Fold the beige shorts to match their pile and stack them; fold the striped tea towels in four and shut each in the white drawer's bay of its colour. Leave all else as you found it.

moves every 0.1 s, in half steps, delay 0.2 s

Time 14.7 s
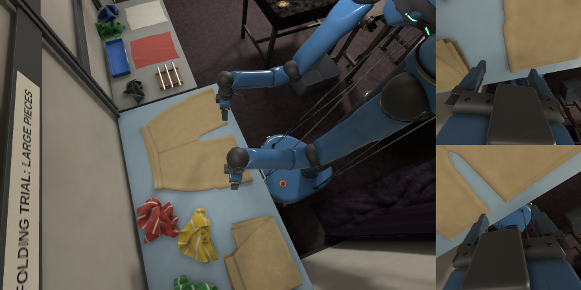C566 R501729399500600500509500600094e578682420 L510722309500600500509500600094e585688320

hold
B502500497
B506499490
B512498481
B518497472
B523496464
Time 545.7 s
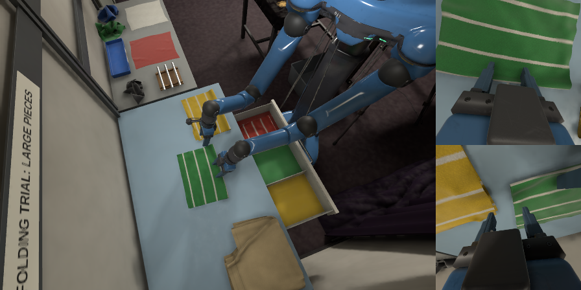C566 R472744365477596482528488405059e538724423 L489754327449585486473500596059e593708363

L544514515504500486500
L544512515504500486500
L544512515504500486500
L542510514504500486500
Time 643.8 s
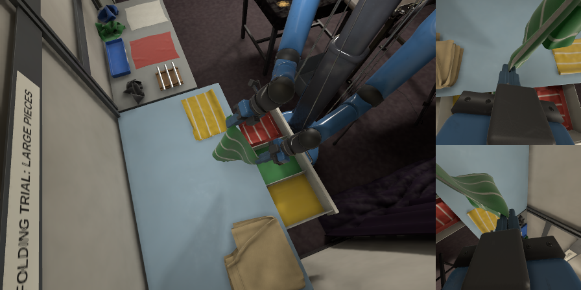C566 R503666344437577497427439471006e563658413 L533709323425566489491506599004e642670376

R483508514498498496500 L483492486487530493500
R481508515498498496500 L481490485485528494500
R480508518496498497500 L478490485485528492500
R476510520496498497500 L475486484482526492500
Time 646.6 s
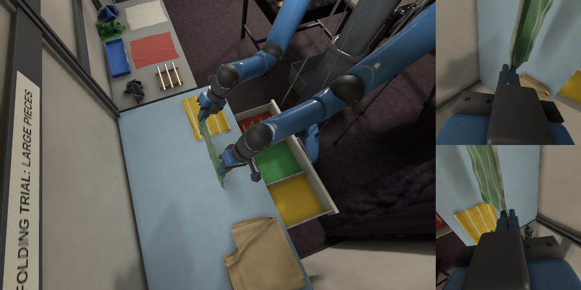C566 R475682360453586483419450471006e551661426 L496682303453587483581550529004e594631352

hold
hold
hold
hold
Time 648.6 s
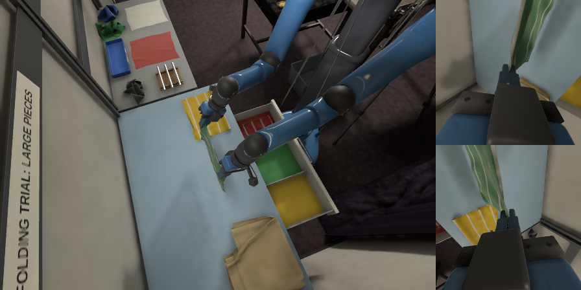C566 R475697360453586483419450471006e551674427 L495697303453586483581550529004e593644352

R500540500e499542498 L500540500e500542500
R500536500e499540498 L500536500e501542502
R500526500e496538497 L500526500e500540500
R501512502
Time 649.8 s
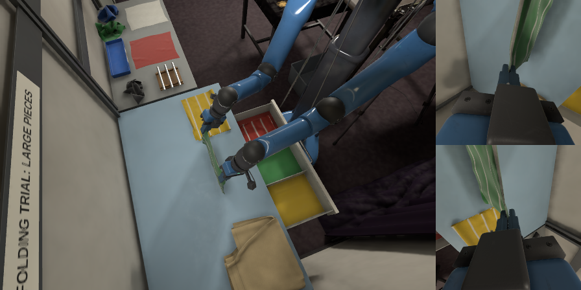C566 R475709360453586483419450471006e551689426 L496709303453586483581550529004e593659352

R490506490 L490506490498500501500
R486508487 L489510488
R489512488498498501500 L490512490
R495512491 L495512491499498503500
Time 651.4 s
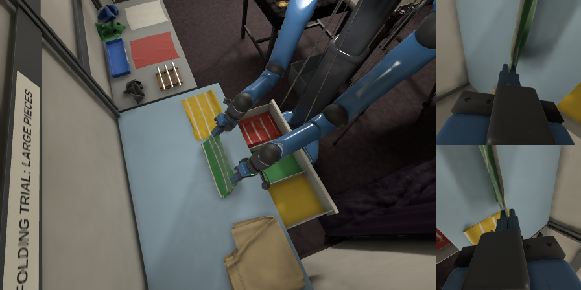C566 R488720361446581480423442472006e563696436 L509721305445581480576558528004e609678358

R525528509 L525528509
R525528509 L524528507
R525530509501500497500 L525530509
R524530507 L525530509501500497500
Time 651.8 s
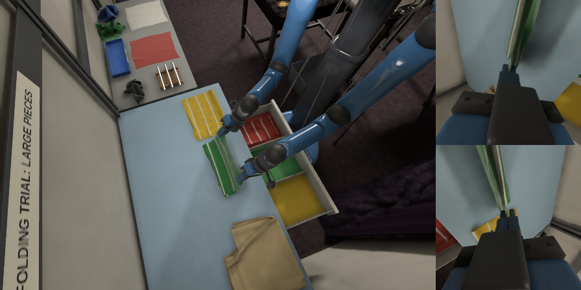C566 R494726363444581480424441472006e568698441 L515727307444581479576559528004e615683361

R523530508501500497500 L523528508
R523530508501500497500 L523530508501500497500
R523530508502500495500 L523530508502500495500
R523530508 L523532508502500495500
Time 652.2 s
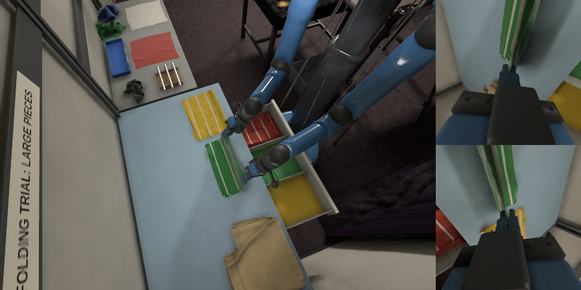C566 R500733365446582480423442472006e571699445 L520733309446581480576558528004e620687363

R523530508502500495500 L522532506502500495500
R523532508502500495500 L523530508502500495500
R523530508502500495500 L521530509502500495500
R521528509502500495500 L520528507502500495500
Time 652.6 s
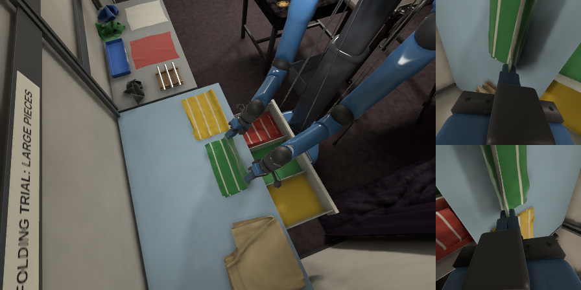C566 R505740367449584481421445471006e573699448 L525740311449584481578555529004e623689365

R520526507503500494500 L520526507502502495500
R519526506503500494500 L519526506502502495500
R517522507502500495500 L517524507502500495500
R515520506500500496500 L516520505502498495500
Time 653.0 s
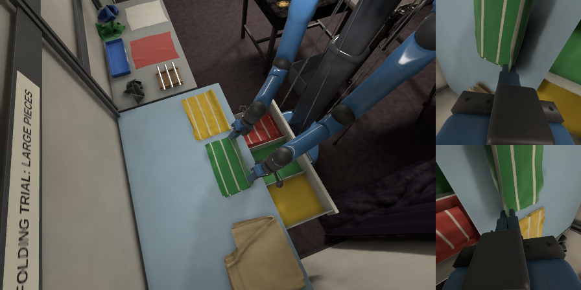C566 R509747369452586483419449471006e574700450 L529747312452586482581551529004e625690366

R512516505501500497500 L514516504503500496500
R511512503501500497500 L509512504501500497500
R507508501 L505508502501500497500
R503504501 L503504501
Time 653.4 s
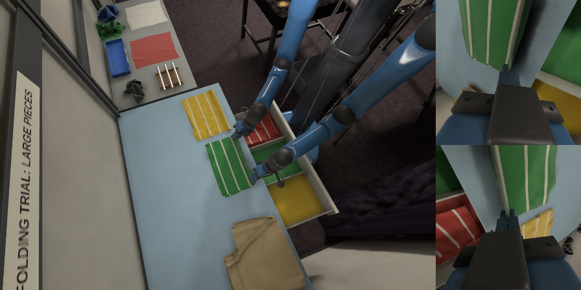C566 R512751370455588484417452470006e575700451 L533752314455588483582548530004e626691366

hold
hold
hold
hold
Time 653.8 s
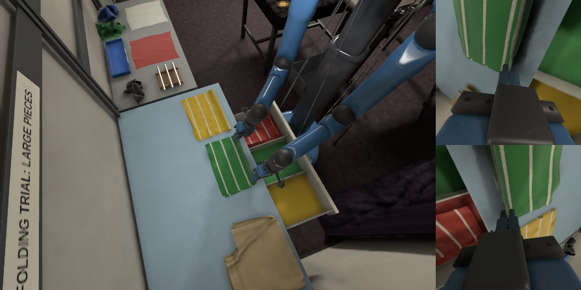C566 R513752370456588484417453470006e575700451 L534753314456588484583547530004e626691367

hold
hold
hold
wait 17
R500500500500500500500
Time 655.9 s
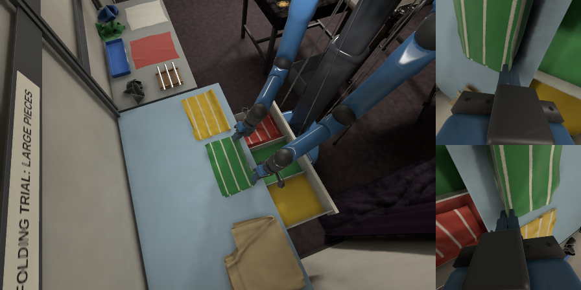C566 R513752370456588484417453470006e575700451 L534753314456588484583547530004e626691367

hold
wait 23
L503498501
R501500502502500499516 L503496501500500500519
R501496502503500496500 L503494501501500497500
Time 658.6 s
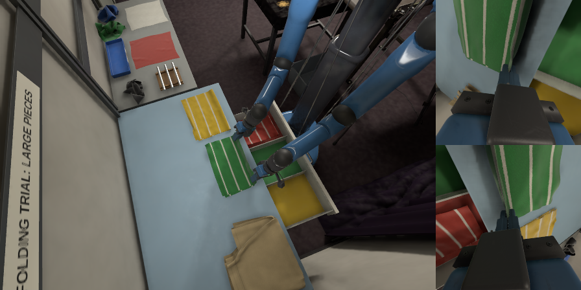C566 R513752370456588484417453470006e575700451 L534753314456588484583547530004e626691367

R503494501502500492500 L503494501502500492500
R508498502505500488500 L505498502505500488500
R514504504506500485500 L512502505506500485500
R516504505506500481500 L517504507506500481500
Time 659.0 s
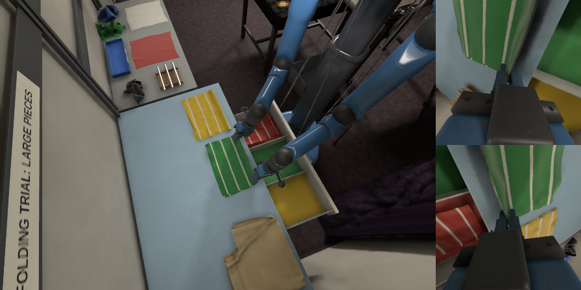C566 R514752370459590485415456469016e575700450 L534752314459590485584544531020e625690366

R517504507506500478500 L520506507506500478500
R520504507506500478500 L520506507508500477500
R524506510507500480500 L523504508509500479500
R523504508507498483500 L523502508507500483500
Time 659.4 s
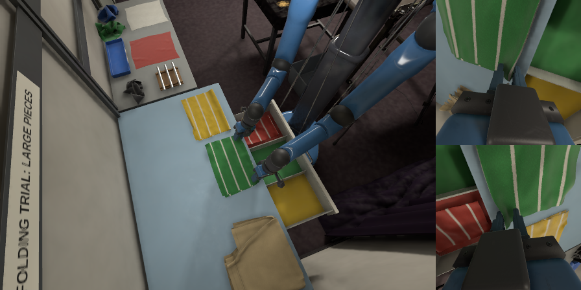C566 R517753372472595490410470468022e573699447 L538753315471595489589531533023e622688364

R523500508506500485500 L523502508504500486500
R520496507503500489500 L519496506501500490500
R515490506502500495500 L515490506502500495500
R509480504 L509480504
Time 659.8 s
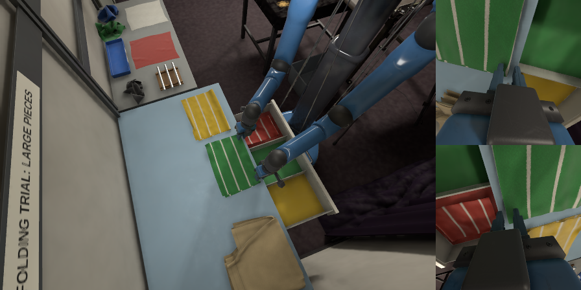C566 R522754374485599495407484466022e571699446 L542754317484599494593517534023e619686363

R503472501502498499500 L504470503
R495470498502492499500 L499470503503490501500
R486470496502484499500 L498476505504480503500
R481468494504478498500 L497474506504474503500
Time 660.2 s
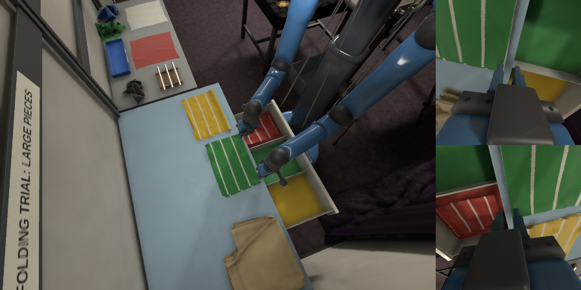C566 R524750374487599496407487465022e571699446 L545749318486599495593515534023e620687364

R478466494504474500500 L494470510505470504500
R476468490504472500500 L491470509503470505500
R478470489504472498500 L494472510503470505500
R477472487504472498500 L492474511505468504500
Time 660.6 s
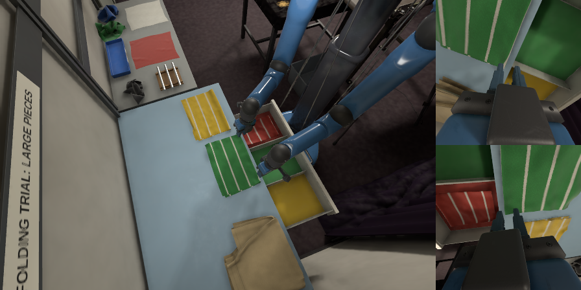C566 R520743373489599496414488451022e569698442 L544743319485599495584516551023e621688364

R476474486504472500505 L491476512505468504503
R476476486504472500500 L491478512505470504500
R476478486504470498511 L490480515505472504510
R477480483504470498500 L488480516505472504500
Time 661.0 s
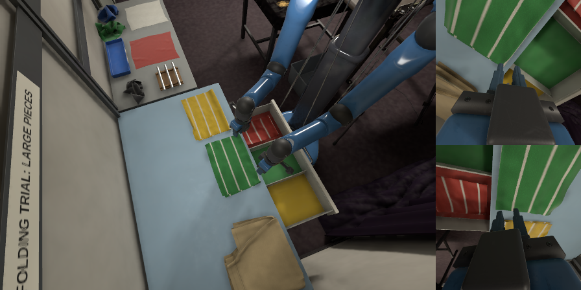C566 R515736370490599497427491433022e564696437 L542737322482598493569517571023e621688366

R475482479504470498517 L488480516505472504507
R474482478504470498500 L487482518505472502500
R473482476502468499506 L485484519505472502506
R471484472502468499500 L485484519506472503500
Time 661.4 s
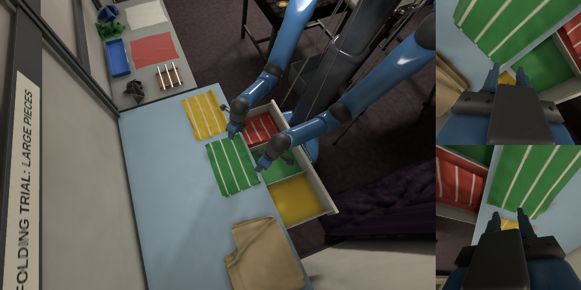C566 R510732366492600498444494417039e559693431 L539733325481598493551516585039e620688367

R473486471504468498506 L485484519506472503506
R474486469504468498500 L484486520505472502500
R476486468502468499507 L484486520505472502507
R476488465502468499500 L485488522505472502500
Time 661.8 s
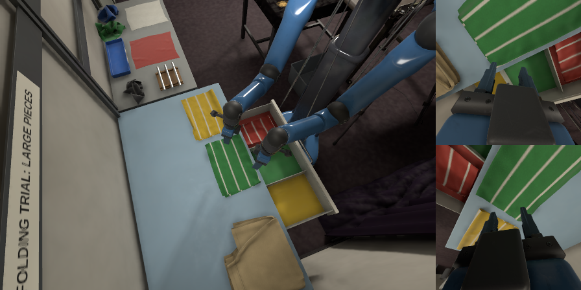C566 R504729360494600498466497406051e553688424 L536730329480598493531513594051e618687368

R477490462501468497505 L482488521505470502506
R479490461501470497500 L484488520506470503500
R480492459501470497507 L484490520506472503506
R481492453501470497500 L484492520508472502500
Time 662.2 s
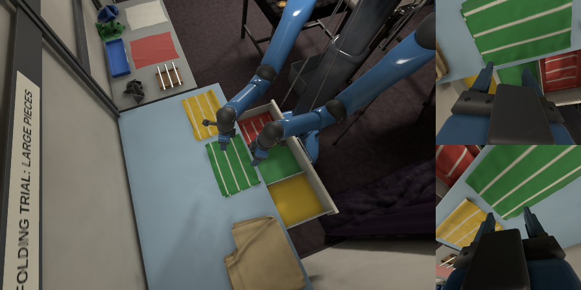C566 R498726352496600499491499400063e547682416 L532727334481598492508510599064e615686369

R482494450502470499500 L483492518507472501500
R484496450502472499500 L484492518505474502500
R485496451501476497500 L486494517504476503500
R489494458499480498500 L489496513504480503500
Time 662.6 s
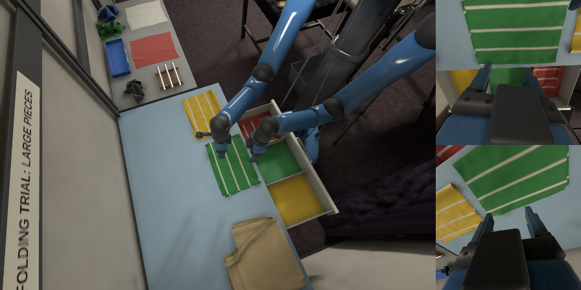C566 R494725342499600500514500401070e541672407 L528725338481598493486504599070e612685370

R493496465499484498500 L491496509504484503500
R496498475500490500500 L495498507503490501500
R497498486498494501500 L497498506503494501500
R499498494
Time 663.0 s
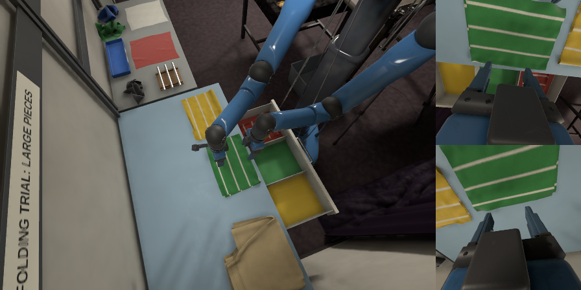C566 R492725332501600501530501405070e537659398 L525724341480598493470501595070e611684371

hold
R500500500500500500500
L500500500
hold
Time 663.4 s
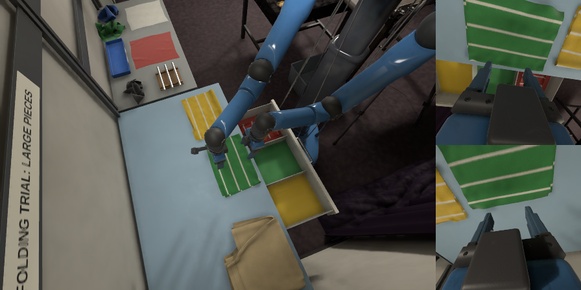C566 R491724330500600500532500405070e536655396 L525724342480598493468500595070e611684371

hold
R501508502e500508500 L500508500e498508501
R501522502e500522500 L500522500e498522501
R500536500e499534498 L500536500e500534500
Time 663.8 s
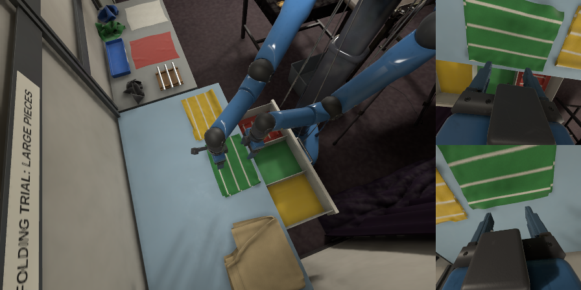C566 R491724330500600500532500405070e536655396 L525724342480598493468500595070e611684371

R500546500e499536498 L500546500e501540502
R500546500e499534498 L500548500e501540502
R500536500e499534498 L500538500e500538500
R500532500e499536498 L501532502e498538501
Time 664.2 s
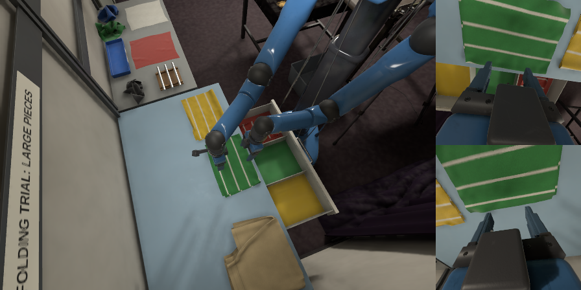C566 R491732330500600500532500405070e536661396 L525732342480598493468500595070e611690371

R500536500e499538498 L501536502e500538500
R500538500e500538500 L500538500e500538500
R500536500e500538500 L500536500e500538500
R500536500e500538500 L500534500e498538501
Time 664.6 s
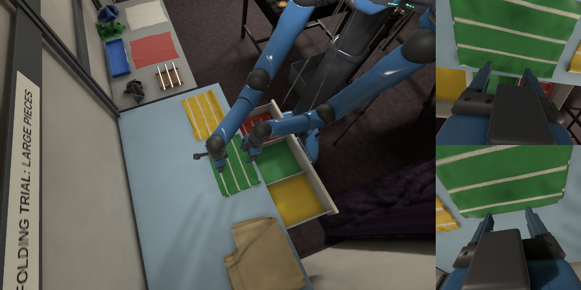C566 R491741330500600500532500405070e536669395 L525741342480598493468500595070e611699371

R500534500e500540500 L502534499e498538501
R501524502e501544502 L500526500e497538499
R501510502e501526502 Le497522499
Re500508500
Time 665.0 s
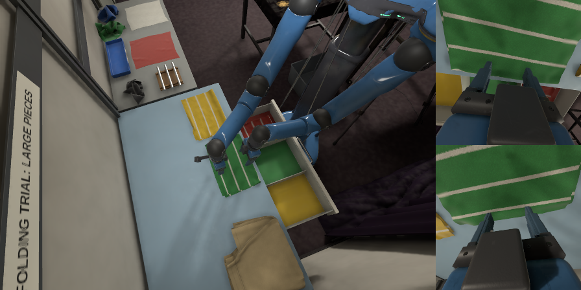C566 R491749330500600500532500405070e536678395 L525749342480598493468500595070e611707371

hold
hold
hold
R502506499 L503506501
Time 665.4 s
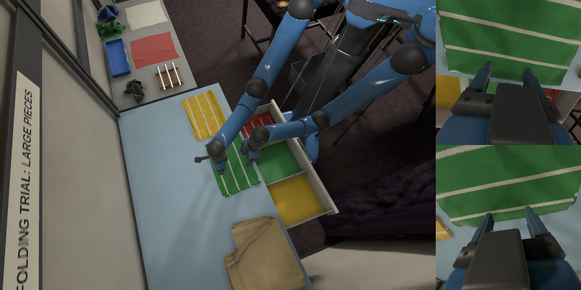C566 R491750330500600500532500405070e536682396 L525750342480598493468500595070e610710371

R502512499500498500500 L505510502499498498500
R503514501 L506512503
R503514501 L505514504500498500500
R504514500500498500500 L506514503
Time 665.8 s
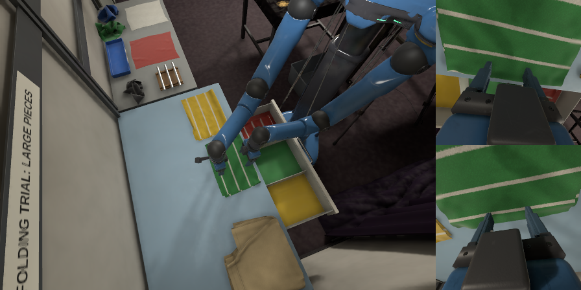C566 R491752330500600500533500406070e536681396 L525751342480598493467500594070e611710372

R504512500 L506512503500498500500
R502508499 L504508503
R500506500 L501506502
R500502500
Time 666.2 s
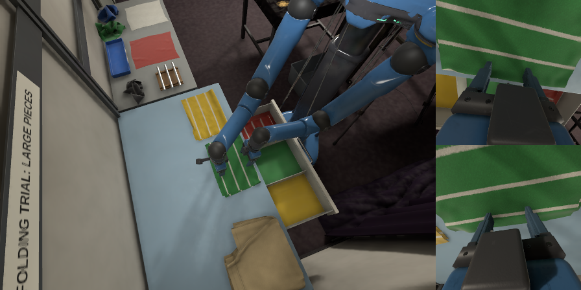C566 R492755330500600500534500406070e536681395 L526754343481598493466500594070e612711372

hold
hold
hold
R500502500
R500504500 L500502500
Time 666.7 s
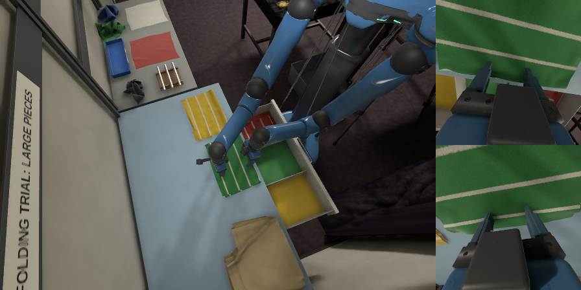C566 R492756330500600500534500406070e536681395 L527755343481598493466500594070e612711372

R500504500
R501506502 L500502500
hold
R501506502500500500493 L499504498500500500493
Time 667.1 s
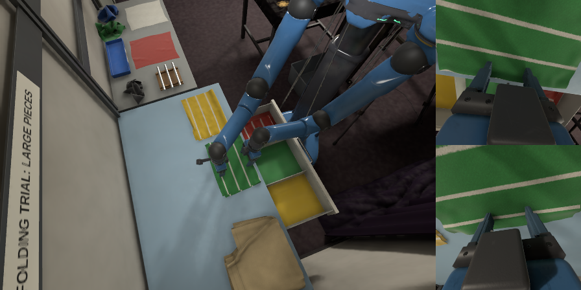C566 R492756330500600500534500406070e536680395 L527755343481598493466500594070e612711372

hold
hold
R500506500502500499504
hold
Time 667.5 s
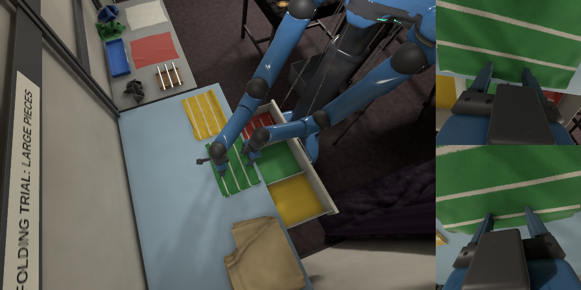C566 R492756330500600500534500406070e536681395 L527755343481598492466501594063e612711372

R501506502 L500504500
R501506502500500500495 L500504500500500500495
hold
R501506502502500499494
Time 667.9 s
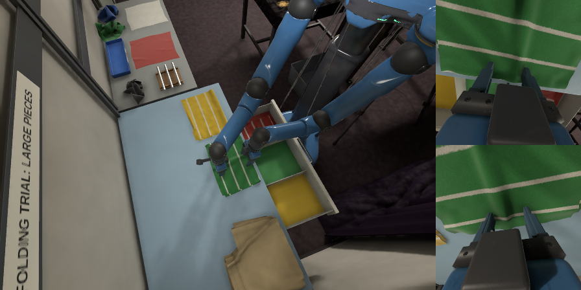C566 R492756330500600500534500406064e536680395 L527755343480598492466501594058e613711372

hold
hold
hold
R501506502500500500495 L500504500502500499495
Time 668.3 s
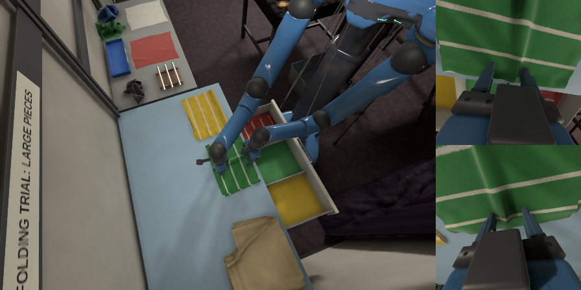C566 R492756330500600500534500406058e536679394 L527755343480598492466501594058e613711372

hold
hold
hold
R502506504502500499494 L500504500500500500494
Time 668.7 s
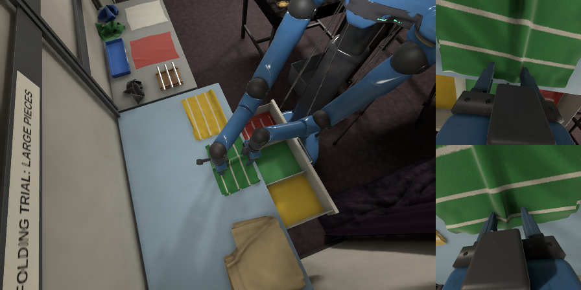C566 R492756330500600500534500406054e536680395 L527755343481598493466500594055e612711372

hold
R499506503502500499495 L500504500500500500495
hold
R501506502500500500494 L500504500500500500494
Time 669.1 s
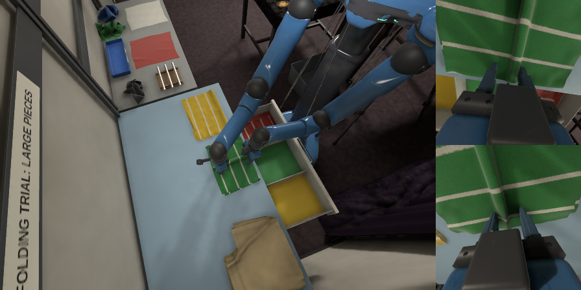C566 R492756330500600500534500406044e536680395 L527755343481598492466500594043e612711372

hold
R501506502502500499495 L498504501500500500495
hold
R499506503500500500494 L499504498502500499494
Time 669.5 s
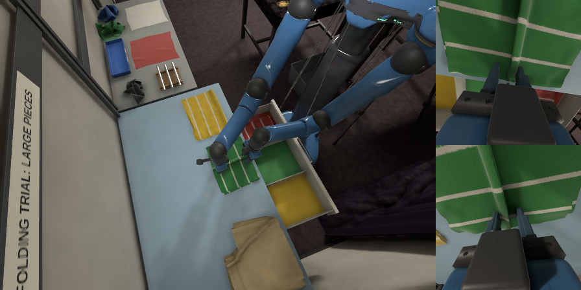C566 R492756330499600500534500406033e536681395 L527755343480598492466500594033e613711372

hold
R502506504501500497495 L500504500500500500495
hold
R501506502502500499493 L500504500500500500494
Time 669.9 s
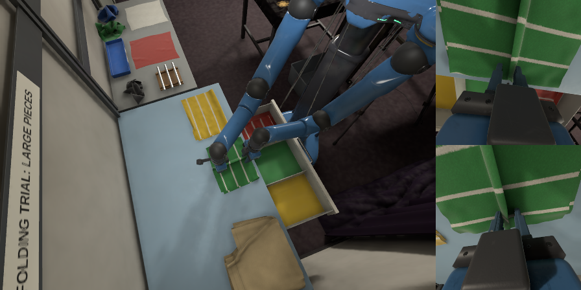C566 R492756330499600500534500406024e536681395 L527755343481598493466500594022e612711372

hold
R500506500500500500494 L499506498500500500494
hold
L500504500
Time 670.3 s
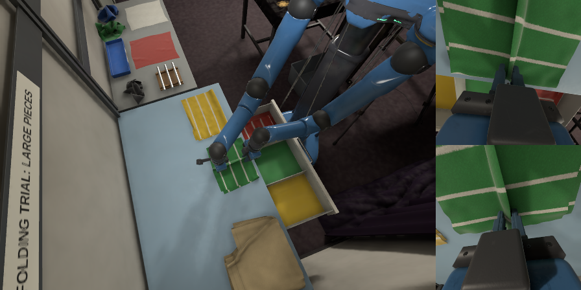C566 R492756330500600500534500406012e536680395 L526755343480598493466500594013e612711372

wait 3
R500508500500500500494 L499506498500500500494
R502508499500500500494 L499506498500500500494
R502508499501500497494 L501506497500500500494
R500508500501500497500
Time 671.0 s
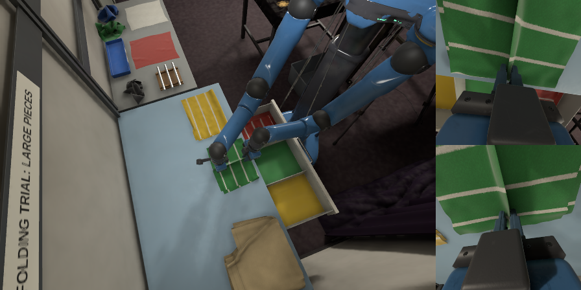C566 R492756330499600500534500406012e536680395 L526755343480598493466500594012e612711372

L499506498501500497495
R501508502500500500500
L500506500500500500500
hold
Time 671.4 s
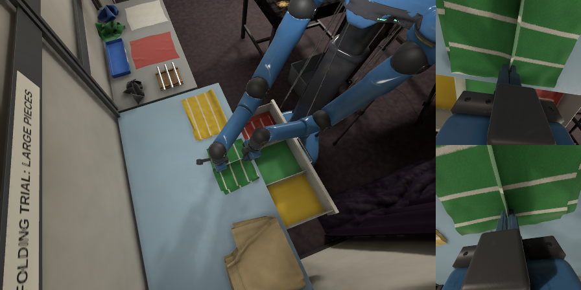C566 R492756330500600500534500406004e535679394 L526755343481598493466500594006e612711372

L499506498500500500490
hold
hold
hold
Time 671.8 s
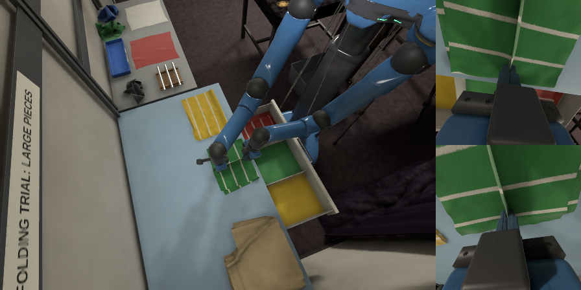C566 R492756330500600500534500406004e536680395 L526755343480598492466501594005e612711372

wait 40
R499502498500500500500
hold
hold
hold
hold
R499500498
hold
L502506499
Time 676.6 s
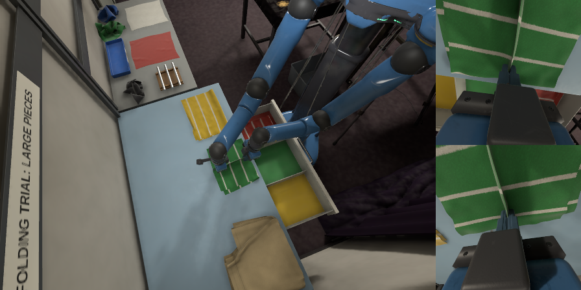C566 R492756330500600500534500406004e536681395 L526755343481598492466500594005e612711372

hold
R500502500500500500505
hold
R500500500500500500495
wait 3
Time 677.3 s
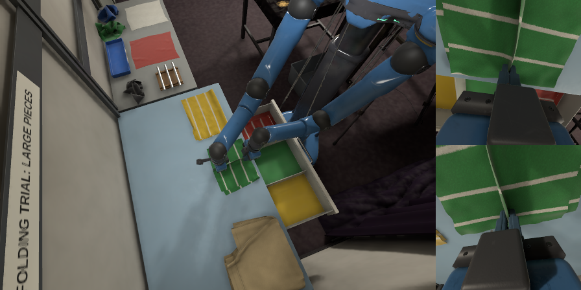C566 R492756330500600500534500406008e536681395 L526755343480598492466500594005e612711372

hold
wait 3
R499498498 L500504500
R499488498e499484498 L500492500e500486500
R500470500e500468500 L502474499e500468500
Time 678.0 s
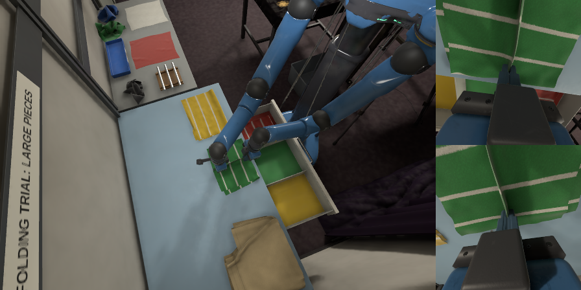C566 R492756330500600500534500406004e536681395 L526755343480598492466500594005e612711372

R500454500e501460502 L502458499e500458500
R501450502e501462502 L501450502e499458498
R501450502e501464502 L501450502e497458499
R499460503e500460500 L500460500e500458500
